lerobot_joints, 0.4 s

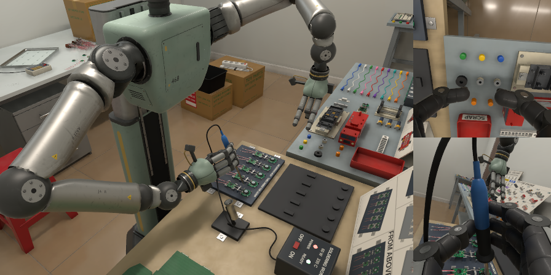R joints 46 71 -111 129 27 30 104, 323 -57 135, 26 96 11, 86 -28 42, 11, tips 0 -14 144, 23 14 147, 0 14 147, -23 14 147. L joints 118 54 -120 118 -76 11 60, 465 286 136, 1 0 -100, 3 100 0, 27, tips 0 23 129, 23 -101 131, 0 -22 131, -23 -101 131. Torso joints 687. Base. Camera 698 -694 711, -48 67 -57, 83 56 -4
{"right_j1.pos": 45.8, "right_j2.pos": 71.5, "right_j3.pos": -111.4, "right_j4.pos": 128.9, "right_j5.pos": 27.1, "right_j6.pos": 30.1, "right_j7.pos": 104.1, "right_grip.pos": 8, "right_thumb_x.pos": 0.0, "right_thumb_y.pos": -14.5, "right_thumb_z.pos": 143.7, "right_index_x.pos": 23.0, "right_index_y.pos": 13.7, "right_index_z.pos": 146.9, "right_middle_x.pos": 0.0, "right_middle_y.pos": 13.8, "right_middle_z.pos": 147.0, "right_ring_x.pos": -23.0, "right_ring_y.pos": 14.0, "right_ring_z.pos": 146.9, "left_j1.pos": 117.8, "left_j2.pos": 53.6, "left_j3.pos": -119.6, "left_j4.pos": 118.1, "left_j5.pos": -76.1, "left_j6.pos": 10.6, "left_j7.pos": 60.2, "left_grip.pos": 22, "left_thumb_x.pos": 0.0, "left_thumb_y.pos": 23.5, "left_thumb_z.pos": 129.0, "left_index_x.pos": 23.0, "left_index_y.pos": -100.7, "left_index_z.pos": 131.0, "left_middle_x.pos": 0.0, "left_middle_y.pos": -21.6, "left_middle_z.pos": 130.6, "left_ring_x.pos": -23.0, "left_ring_y.pos": -100.7, "left_ring_z.pos": 130.9, "t1.pos": 686.9, "forward.pos": 0.0, "left.pos": 0.0, "turn_left.pos": 0.0}

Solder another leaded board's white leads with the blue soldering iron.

{"right_j1.pos": 44.9, "right_j2.pos": 65.8, "right_j3.pos": -111.1, "right_j4.pos": 127.7, "right_j5.pos": 28.1, "right_j6.pos": 26.0, "right_j7.pos": 103.0, "right_grip.pos": 0, "right_thumb_x.pos": 0.0, "right_thumb_y.pos": 11.8, "right_thumb_z.pos": 128.9, "right_index_x.pos": 23.0, "right_index_y.pos": -3.5, "right_index_z.pos": 138.8, "right_middle_x.pos": 0.0, "right_middle_y.pos": -3.3, "right_middle_z.pos": 138.9, "right_ring_x.pos": -23.0, "right_ring_y.pos": -4.3, "right_ring_z.pos": 139.0, "left_j1.pos": 117.7, "left_j2.pos": 53.6, "left_j3.pos": -119.7, "left_j4.pos": 118.1, "left_j5.pos": -76.1, "left_j6.pos": 10.6, "left_j7.pos": 60.2, "left_grip.pos": 22, "left_thumb_x.pos": 0.0, "left_thumb_y.pos": 23.4, "left_thumb_z.pos": 129.1, "left_index_x.pos": 23.0, "left_index_y.pos": -102.7, "left_index_z.pos": 129.4, "left_middle_x.pos": 0.0, "left_middle_y.pos": -22.5, "left_middle_z.pos": 130.2, "left_ring_x.pos": -23.0, "left_ring_y.pos": -103.6, "left_ring_z.pos": 128.0, "t1.pos": 687.3, "forward.pos": 0.1, "left.pos": 0.0, "turn_left.pos": 0.0}
